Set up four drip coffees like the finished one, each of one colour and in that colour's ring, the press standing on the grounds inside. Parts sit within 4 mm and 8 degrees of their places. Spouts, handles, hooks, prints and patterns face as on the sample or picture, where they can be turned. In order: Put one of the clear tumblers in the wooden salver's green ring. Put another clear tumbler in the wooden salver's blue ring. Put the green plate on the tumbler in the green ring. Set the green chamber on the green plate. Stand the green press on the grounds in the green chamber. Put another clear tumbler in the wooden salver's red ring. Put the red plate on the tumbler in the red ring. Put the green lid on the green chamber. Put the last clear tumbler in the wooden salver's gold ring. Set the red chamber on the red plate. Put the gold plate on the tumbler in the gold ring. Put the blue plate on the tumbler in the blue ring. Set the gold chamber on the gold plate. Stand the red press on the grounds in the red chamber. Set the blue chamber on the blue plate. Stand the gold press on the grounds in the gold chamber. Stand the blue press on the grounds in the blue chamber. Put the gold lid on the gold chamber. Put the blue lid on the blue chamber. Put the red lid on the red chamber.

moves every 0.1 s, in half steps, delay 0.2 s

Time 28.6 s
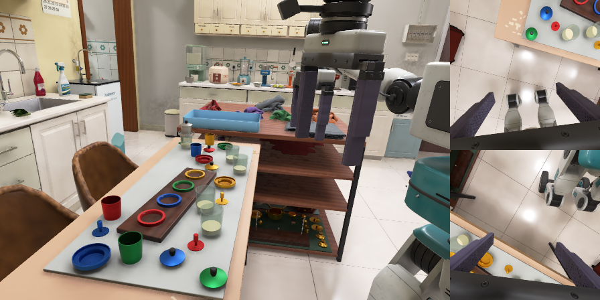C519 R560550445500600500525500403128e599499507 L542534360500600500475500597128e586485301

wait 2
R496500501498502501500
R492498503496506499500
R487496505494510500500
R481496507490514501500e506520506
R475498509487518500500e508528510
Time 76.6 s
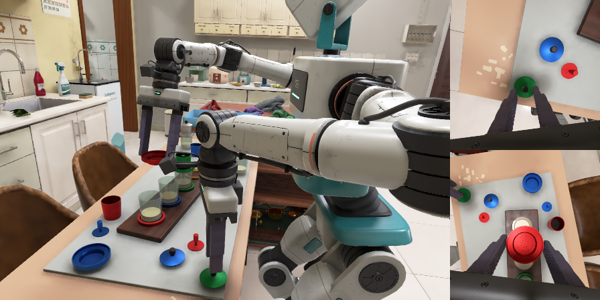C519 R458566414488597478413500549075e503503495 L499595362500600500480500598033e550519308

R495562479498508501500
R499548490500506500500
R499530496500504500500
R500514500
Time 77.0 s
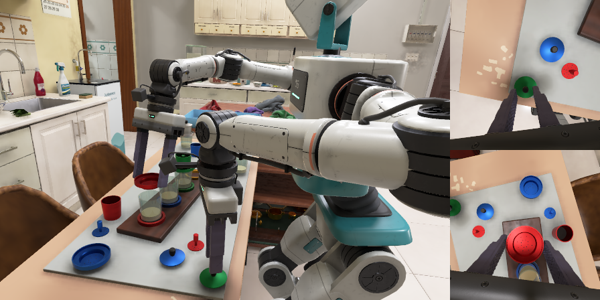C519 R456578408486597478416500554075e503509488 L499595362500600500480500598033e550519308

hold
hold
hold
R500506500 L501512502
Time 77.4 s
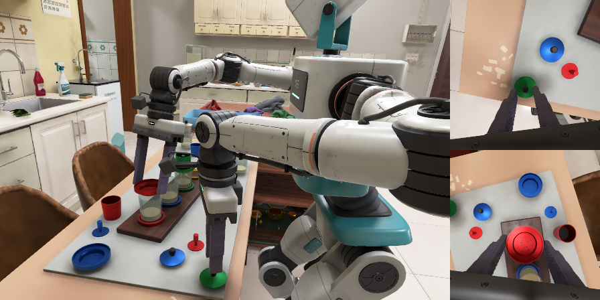C519 R456580408486597478416500555075e502510488 L499595362500600500480500598033e550519308

R500514500 L501524502
R502522499 L501526502
R503522501 L499522503500500500476
R501516502 L500514500
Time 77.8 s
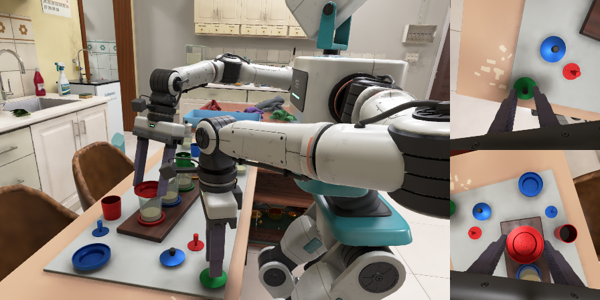C519 R456583408486597478416500555075e502511488 L499599363500600500480500598033e549519308

R498510501500500500512 L500506500
R499506498
hold
R500502500
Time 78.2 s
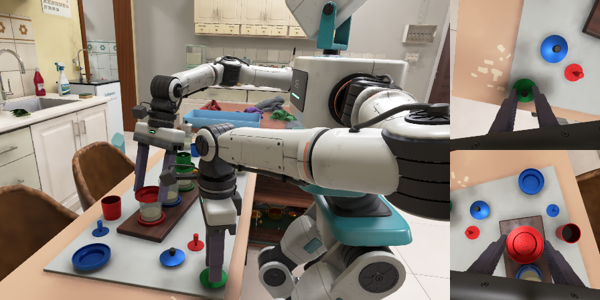C519 R456585408486597478416500555087e502513488 L499601363500600500480500598013e549520308

hold
L499500498500500500496
hold
L500500500
hold
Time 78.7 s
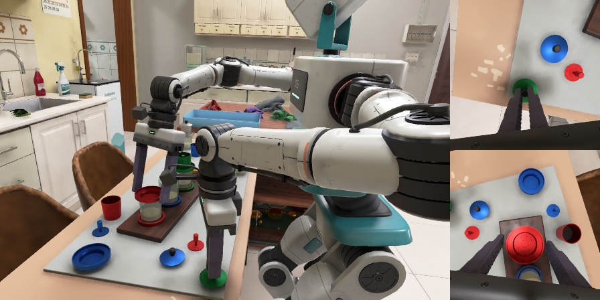C519 R456585408486597478416500555087e502513488 L499601362500600500480500598012e549520308

R500498500
R500490500
R500478500500502500487
R503462503
R508450510502504499500 L500498500
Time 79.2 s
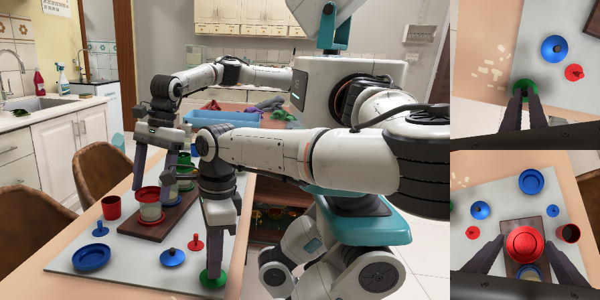C519 R457583408486597478417500555087e502511488 L499601362500600500480500598012e549520308

R519448529504506499500 L500490500
R531450546505508496500 L499480504
R546458564505510496500 L494466519e486488507
R555472578506512494500 L489456536e466480512
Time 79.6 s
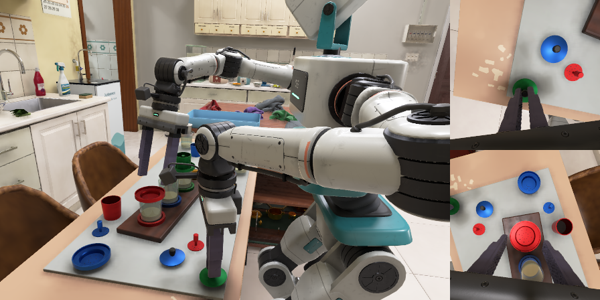C519 R460572414486597481419500559074e503504495 L499599363500600500480500598012e549519308

R558484588506514494500 L484452557e444476522
R560494587506516494500 L478452576
R560498587507516491500 L472454590
R561500589509516490500e520478569 L472456595
